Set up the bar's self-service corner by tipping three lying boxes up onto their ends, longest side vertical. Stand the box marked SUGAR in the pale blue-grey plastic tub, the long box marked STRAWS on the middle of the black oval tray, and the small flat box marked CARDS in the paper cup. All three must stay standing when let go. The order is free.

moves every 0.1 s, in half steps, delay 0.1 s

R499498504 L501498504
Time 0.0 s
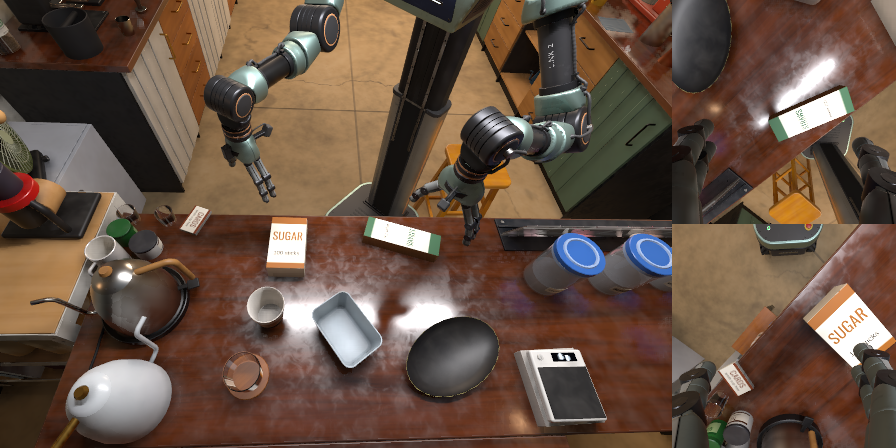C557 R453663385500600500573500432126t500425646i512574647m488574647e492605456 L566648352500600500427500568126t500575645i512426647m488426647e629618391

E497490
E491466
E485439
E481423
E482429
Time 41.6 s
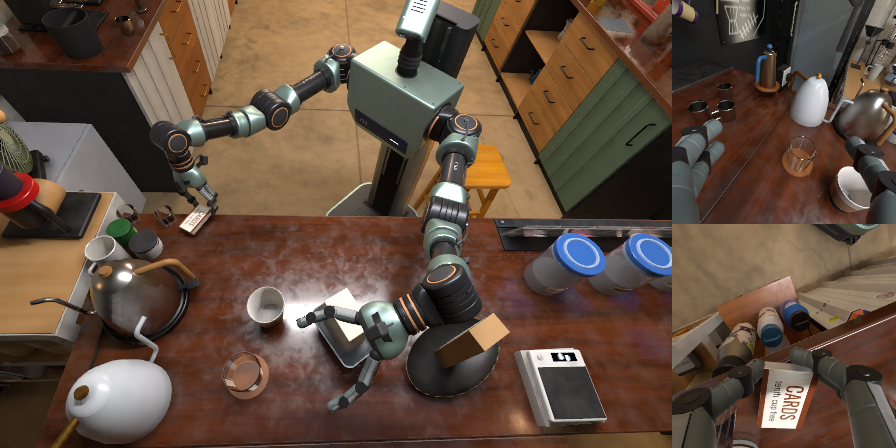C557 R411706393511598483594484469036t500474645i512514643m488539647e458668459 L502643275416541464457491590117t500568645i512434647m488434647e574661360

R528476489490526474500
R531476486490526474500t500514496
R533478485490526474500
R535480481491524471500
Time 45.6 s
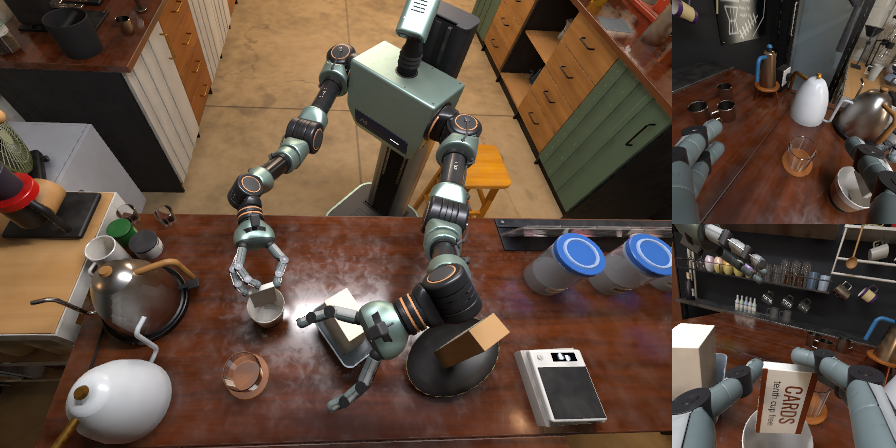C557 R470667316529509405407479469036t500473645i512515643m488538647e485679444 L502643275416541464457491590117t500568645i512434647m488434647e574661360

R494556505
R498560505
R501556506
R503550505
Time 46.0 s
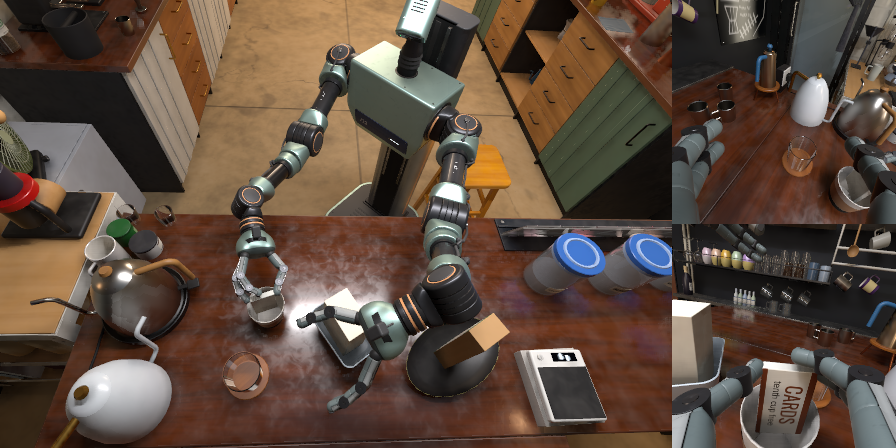C557 R469679316529510405407479470036t500473645i512515643m488538647e485682444 L502643275416541464457491590117t500568645i512434647m488434647e574661360

R503540505
R501530506
R501514506
hold
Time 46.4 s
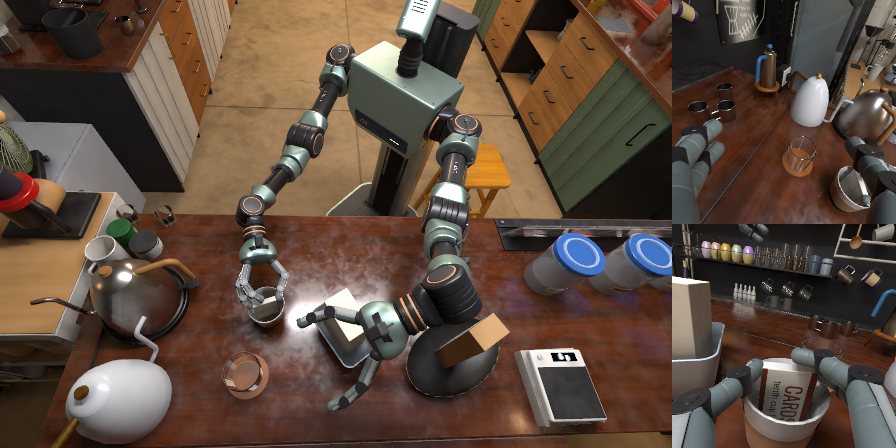C557 R469688316529510405407479470036t500473645i512515643m488538647e485685445 L502643275416541464457491590117t500568645i512434647m488434647e574661360

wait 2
R501496506
Rt500507498m500487498
Rt500501500m500499500
Rt500499500i500502500m500501500
Rt500498500i500503500m500503500
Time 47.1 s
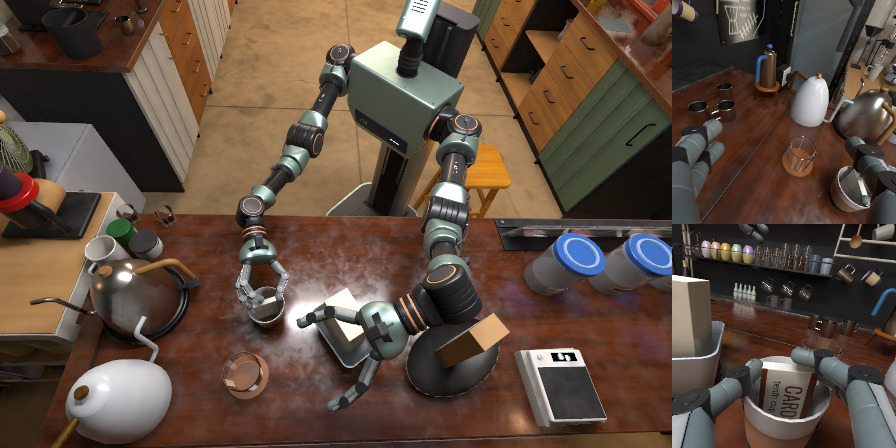C557 R469688316529510405407479470038t500472645i512515643m488539647e485685445 L502643275416541464457491590117t500568645i512434647m488434647e574661360

Rt500496500i500505500m500503500
Rt500490500i500514502m500507500
Rt500488500i500521503m500509500
Ri500519503m500505500
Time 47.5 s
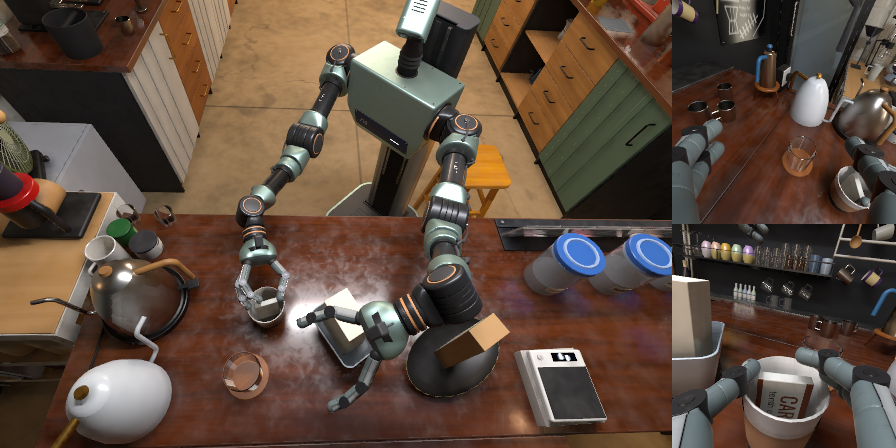C557 R469688316529510405407479470048t500467646i512521644m488543647e485685445 L502643275416541464457491590117t500568645i512434647m488434647e574661360

Rm500499499
Ri500506500m500495499
Rm500494500
hold
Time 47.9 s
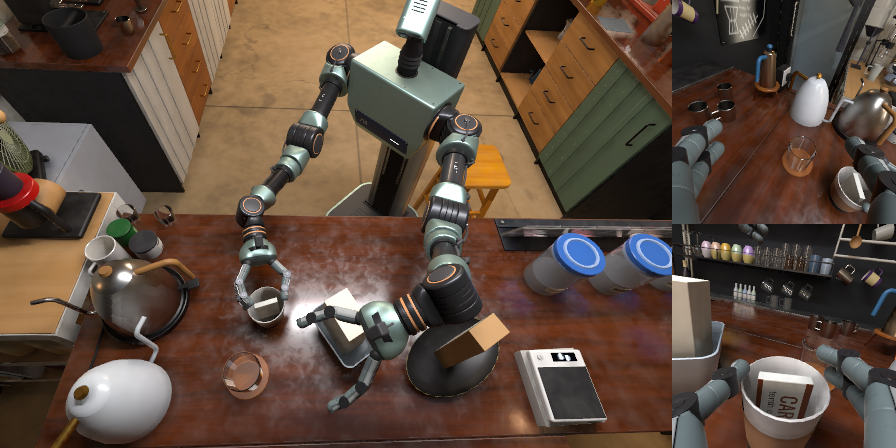C557 R469688316529510405407479470067t500458645i512539647m488546647e485685445 L502643275416541464457491590117t500568645i512434647m488434647e574661360

Ri500501500m500497500
hold
R503494505
hold
R503492505
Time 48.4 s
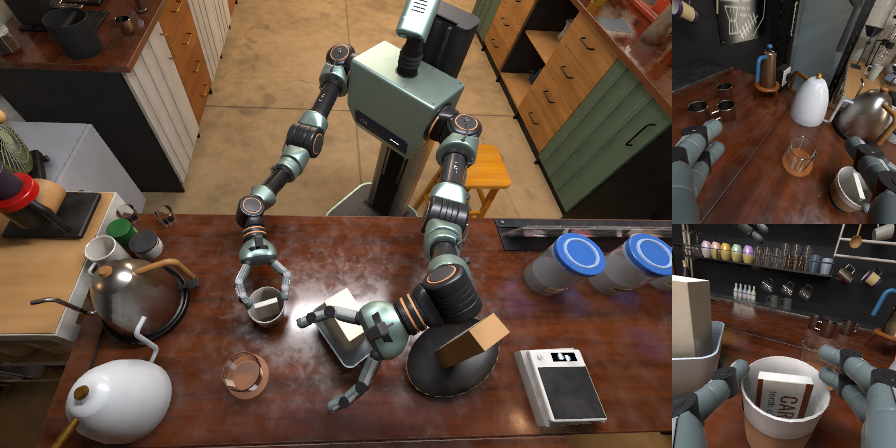C557 R469688316529510405407479470066t500458645i512541646m488541647e485685445 L502643275416541464457491590117t500568645i512434647m488434647e574661360

R501492506
R501492506
hold
hold
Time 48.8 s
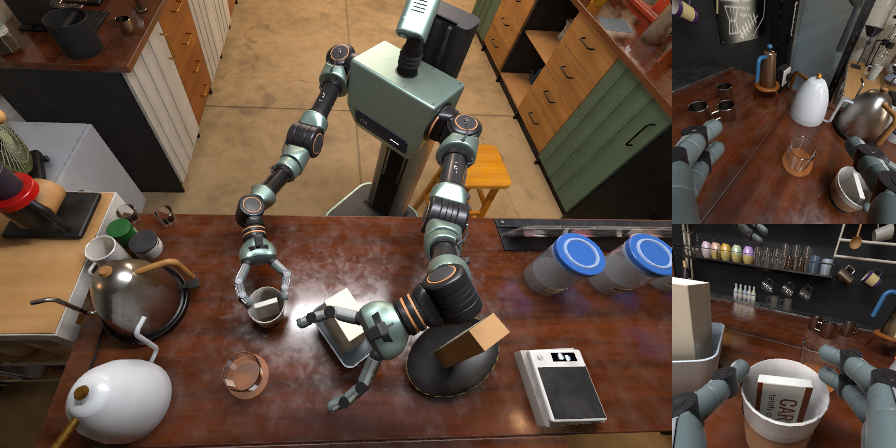C557 R469687316529510405407479470066t500458645i512541646m488541647e485684445 L502643275416541464457491590117t500568645i512434647m488434647e574661360

hold
hold
R498476519
R493456532
R484448551
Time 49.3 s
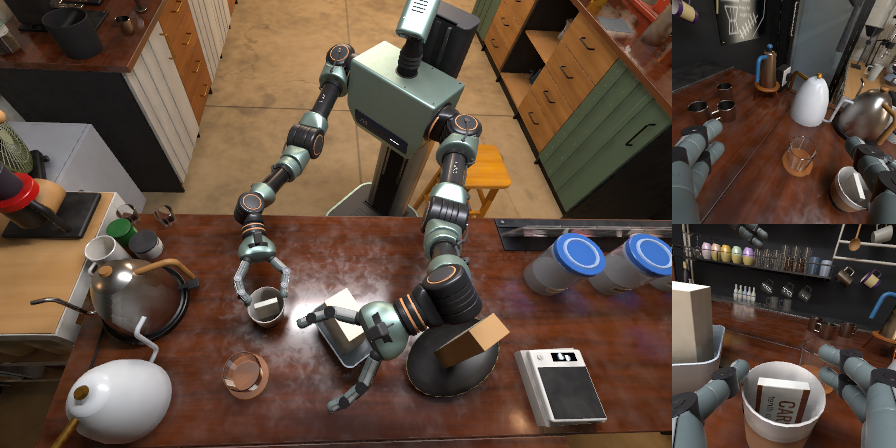C557 R469684318529510405407479470066t500458645i512541646m488541647e485686445 L502643275416541464457491590117t500568645i512434647m488434647e574661360

R476448568
R471456584
R468462592
R464464594
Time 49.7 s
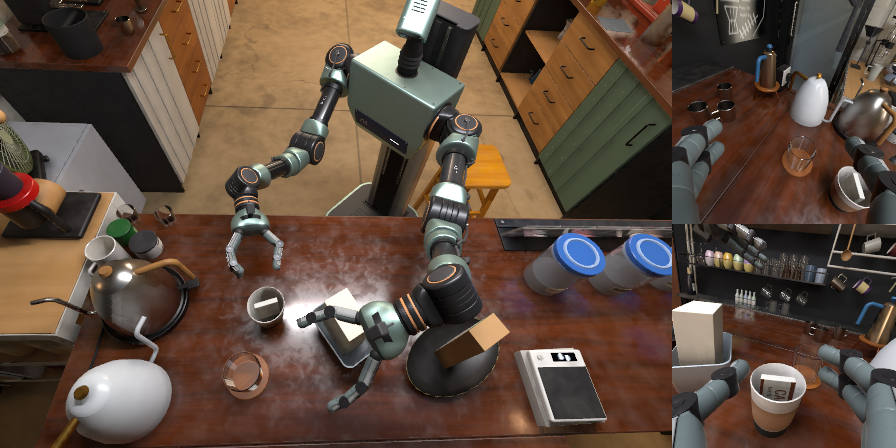C557 R464674332528510405407479470066t500458645i512541646m488541647e486698450 L502643275416541464457491590117t500568645i512434647m488434647e574661360

R468466588500498500500
R479478560
hold
hold
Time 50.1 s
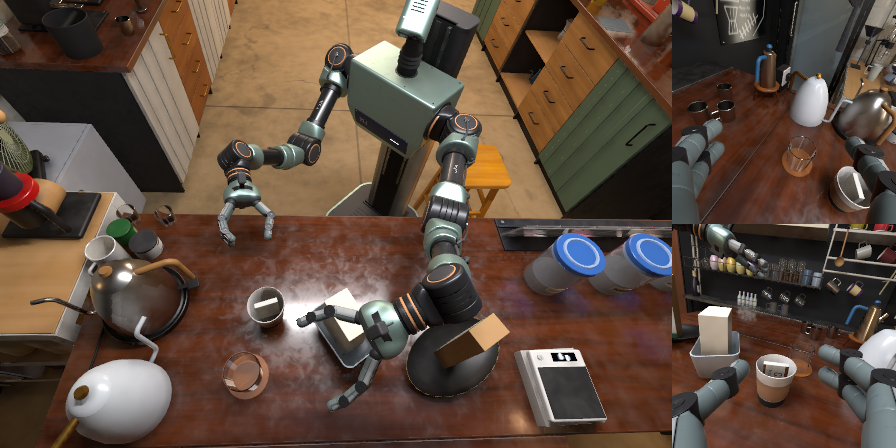C557 R458669347528510405407479470066t500458645i512541646m488541647e483706456 L502643275416541464457491590117t500568645i512434647m488434647e574661360

hold
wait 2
R500496504
R499494507
hold
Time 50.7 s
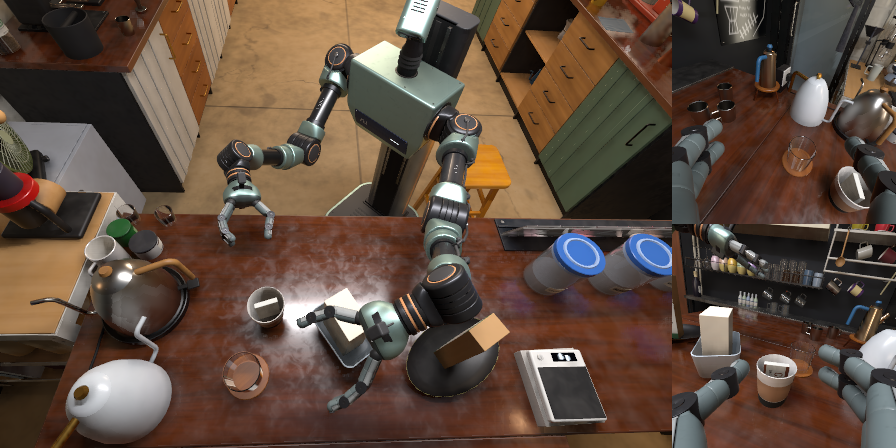C557 R458669347529510405407479470066t500458645i512541646m488541647e482705456 L502643275416541464457491590117t500568645i512434647m488434647e574661360

hold
hold
hold
hold
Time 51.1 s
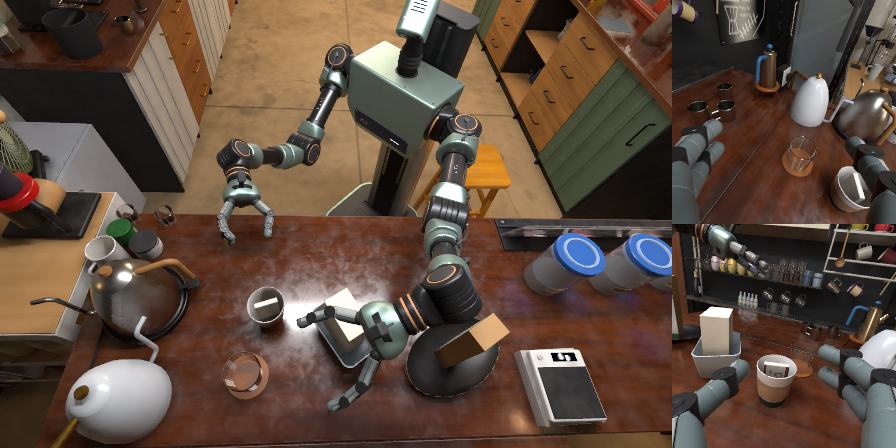C557 R458669347529510405407479470066t500458645i512541646m488541647e482706456 L502643275416541464457491590117t500568645i512434647m488434647e574661360

hold
hold
hold
hold
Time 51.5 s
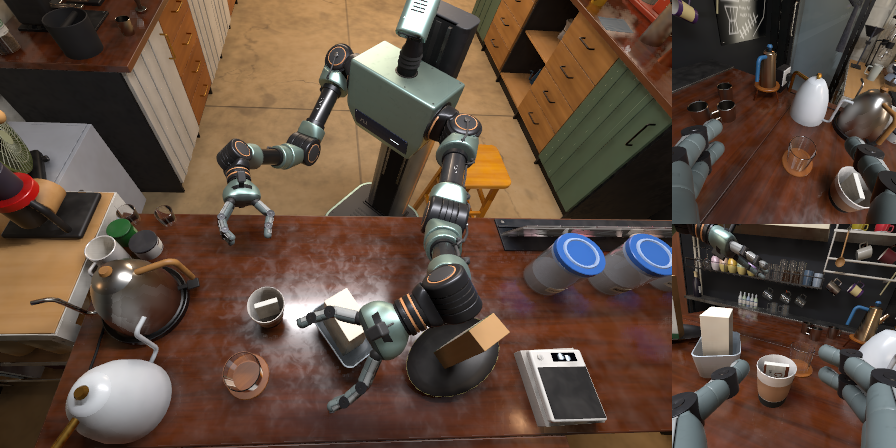C557 R458669347529510405407479470066t500458645i512541646m488541647e482706456 L502643275416541464457491590117t500568645i512434647m488434647e574661360

hold
hold
hold
hold
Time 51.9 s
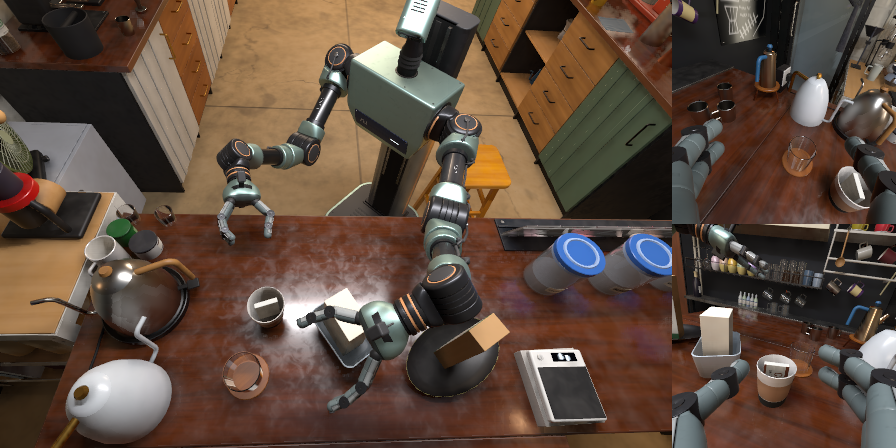C557 R458669347529510405407479470066t500458645i512541646m488541647e482706456 L502643275416541464457491590117t500568645i512434647m488434647e574661360

done
